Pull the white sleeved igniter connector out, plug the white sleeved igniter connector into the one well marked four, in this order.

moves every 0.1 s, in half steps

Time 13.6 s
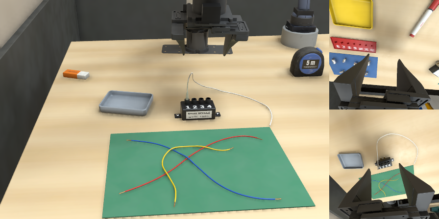C529 R518566422500600499600500494075 L667569414500600499600500495075

R500500500500500500478
R493500493494498501500
R479502483486494500461
R464508470476490500500
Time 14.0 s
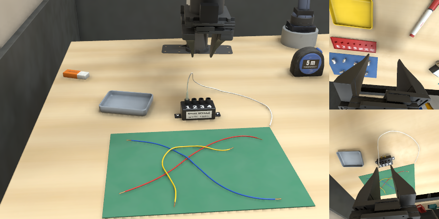C529 R516567420500600494600500496032 L667569414500600499600500495075

R450516460468486501500
R455520461468486501500
R469520473476490500500
R483514485484494501500
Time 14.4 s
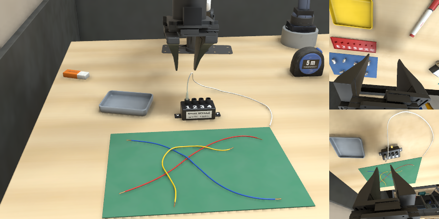C529 R509571414500597476600500503032 L667569414500600499600500495075

hold
hold
hold
hold
R510512496495498497500
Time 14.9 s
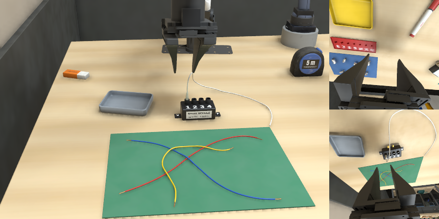C529 R508571413500597474600501504032 L667569414500600499600500495075

R515528493491498497495
R511544494487498498500
R505550495487498498493
R502548498489498498500
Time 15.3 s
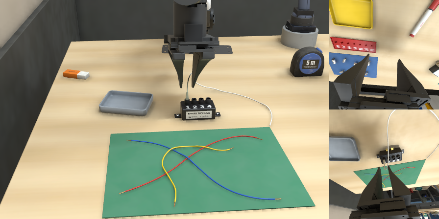C529 R510580413502595468600500505020 L667569414500600499600500495075

R502538498
R502526498
R502514498498500498500
R500508500
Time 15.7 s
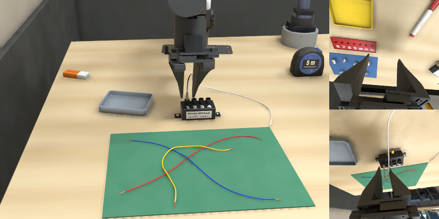C529 R510584413502594466600499505020 L667569414500600499600500495075

hold
hold
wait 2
R502498500
R502498500498498500480
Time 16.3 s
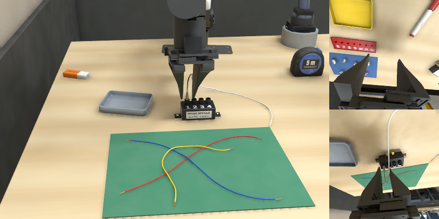C529 R510584413502594467600499505018 L667569414500600499600500495075

hold
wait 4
R500492498
R500484498
R502476498
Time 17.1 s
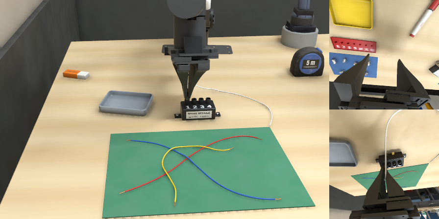C529 R510584413502594466600499505005 L667569414500600499600500495075

R502472500
R500472500
R500480500
R502486500
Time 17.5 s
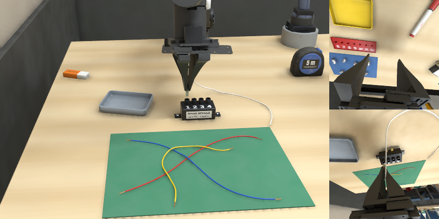C529 R510580413502594466600500505005 L667569414500600499600500495075

hold
hold
hold
R508498501
R518496501
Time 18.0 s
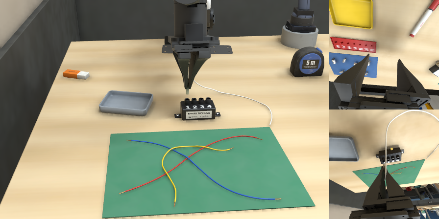C529 R511579413502594466600500506005 L667569414500600499600500495075

R529498501
R537498502
R537502502
R533504500500502500500
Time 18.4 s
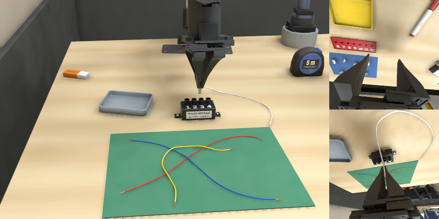C529 R517579413503594466600499506005 L667569414500600499600500495075

R522506500
R516506499
R510506500
hold
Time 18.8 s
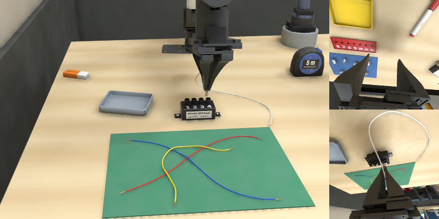C529 R520580413503594466600499506005 L667569414500600499600500495075

R502502500
hold
hold
R500498498
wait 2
R502500498
R504500499
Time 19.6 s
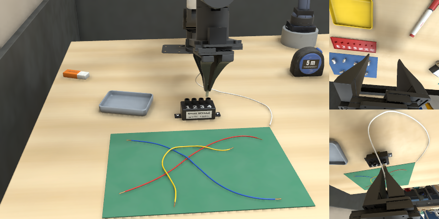C529 R521581413503594466600499506005 L667569414500600499600500495075

R504502499
R502502500
hold
hold
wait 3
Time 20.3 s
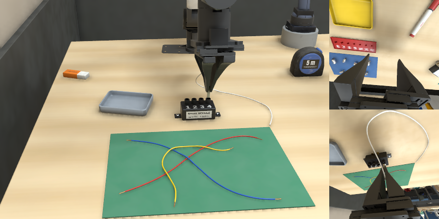C529 R521581414503594466600499506005 L667569414500600499600500495075

R500502500
R500506500
R498510500
R498512498
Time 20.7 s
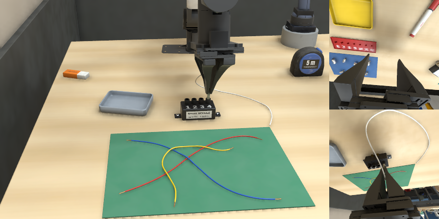C529 R521583414503594466600499506005 L667569414500600499600500495075

hold
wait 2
R500504498
R500508498
R498512498
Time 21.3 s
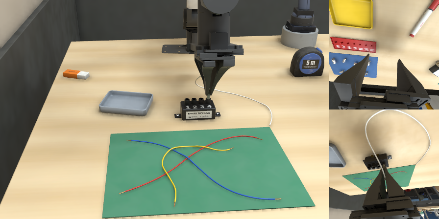C529 R521583414503594466600499506005 L667569414500600499600500495075

R498514498
R500518498
R500520498
R500522498
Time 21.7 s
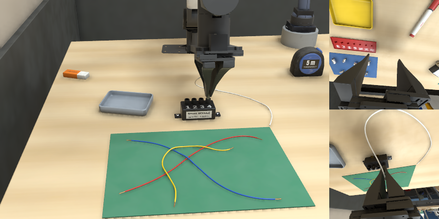C529 R521585414503594466600499506005 L667569414500600499600500495075

R500522498
R498520498
hold
R500520498
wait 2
R500504498
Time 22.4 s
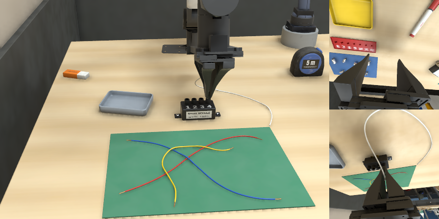C529 R521585414503594465600499506005 L667569414500600499600500495075

R500492498
R498492498
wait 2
R500496500
hold
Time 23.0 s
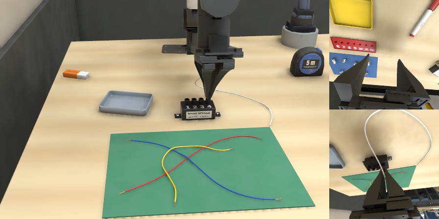C529 R521584414503594466600499506005 L667569414500600499600500495075

hold
R500496500500500500520
hold
hold
hold
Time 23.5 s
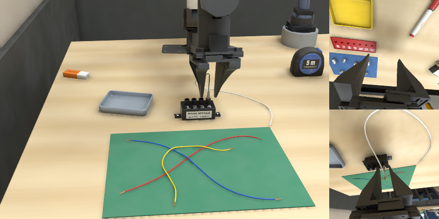C529 R521584413503594465600499506025 L667569414500600499600500495075

R498494502502500500510
R498486502
R500472502500500500516
R500450502
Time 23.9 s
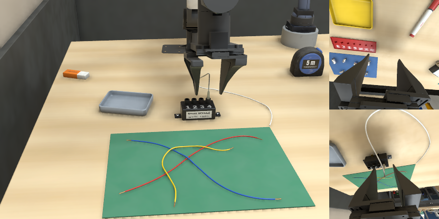C529 R521582414503594466600499506051 L667569414500600499600500495075

R500430500500500500525
R502416500
R500420502
R500436502
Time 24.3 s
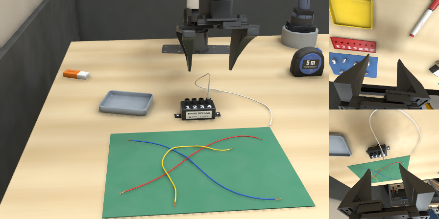C529 R521568413503594466600499506075 L667569414500600499600500495075

R501458504
R500478502
hold
hold
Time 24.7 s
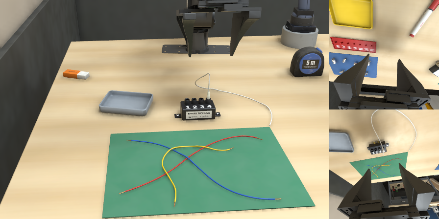C529 R521563414503594466600499506075 L667569414500600499600500495075

hold
hold
hold
hold
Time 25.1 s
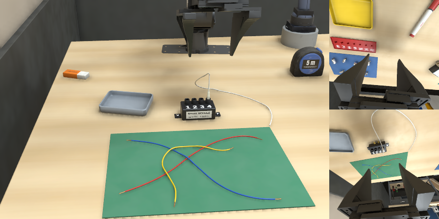C529 R521563414503594466600499506075 L667569414500600499600500495075

hold
hold
hold
hold
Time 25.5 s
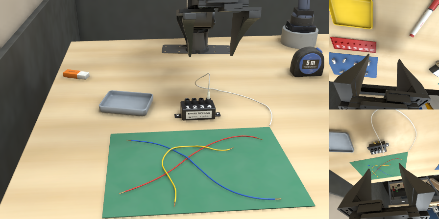C529 R521563414503594466600499506075 L667569414500600499600500495075

done
